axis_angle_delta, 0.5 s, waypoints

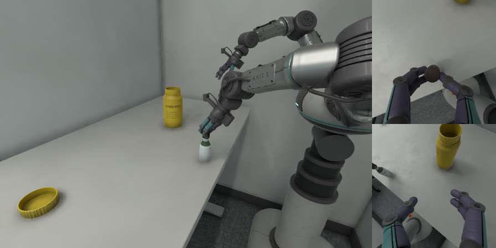R 404 -46 218, 43 37 -82, 65 -76 0, 48, tips 0 -30 96, 8 29 97, -8 29 97. L 355 241 105, 45 -21 -87, -42 -91 0, 13, tips 0 11 95, 8 -15 97, -8 -13 96. Camera 206 709 336, 39 -83 -39, -90 -43 2

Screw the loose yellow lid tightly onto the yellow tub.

right thumb: 0.0 0.1 0.0; index: 0.0 0.0 0.0; middle: 0.0 0.0 0.0
left position: 3.3 5.3 5.1; rotation: 0.26 -0.55 0.79 13.4; gripper: 0.0; thumb: 0.0 -2.3 -1.4; index: 0.0 2.3 -1.1; middle: 0.0 1.9 -0.9
